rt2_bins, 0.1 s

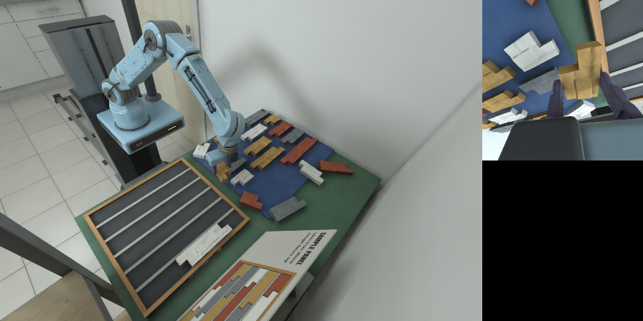R 642 85 86, 1 0 -100, -24 -97 0, 49. Camera 1012 -289 700, -43 52 -74, 72 69 7

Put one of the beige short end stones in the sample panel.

0 122 118 128 128 128 97 116
